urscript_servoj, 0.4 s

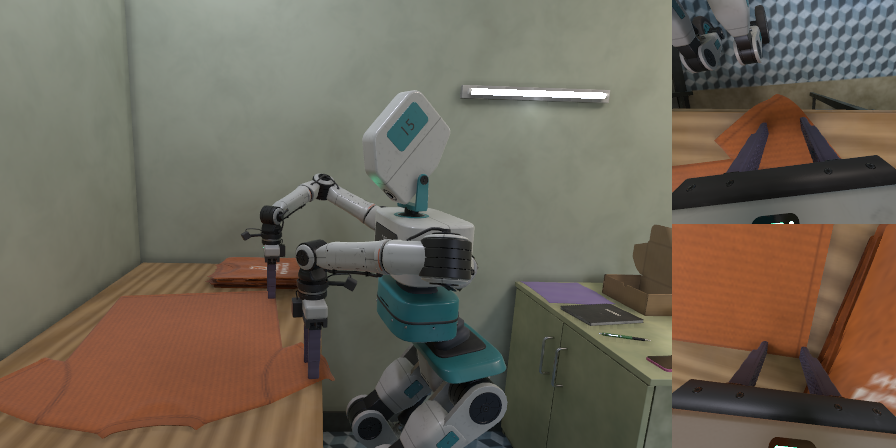R joints 122 41 -124 102 -69 75 51, 464 -219 18, 1 0 -100, 0 -100 0, 60. L joints 127 58 -125 117 -74 80 52, 396 274 17, 0 0 -100, 0 100 0, 60. Torso joints 202. Base. Camera 525 1155 518, -19 -96 -19, -98 19 3
servoj([2.1307, 0.7178, -2.1615, 1.7753, -1.1986, 1.3048, 0.8828]) # right
rq_move(136) # right
servoj([2.2133, 1.0160, -2.1744, 2.0504, -1.2992, 1.3921, 0.9113]) # left
rq_move(136) # left
set_torso([0.202])
set_base([0.000, 0.000, 0.0000])

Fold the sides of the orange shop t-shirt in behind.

servoj([2.1180, 0.7169, -2.1660, 1.7762, -1.2085, 1.2922, 0.8851]) # right
servoj([2.2019, 1.0146, -2.1781, 2.0506, -1.3091, 1.3816, 0.9132]) # left
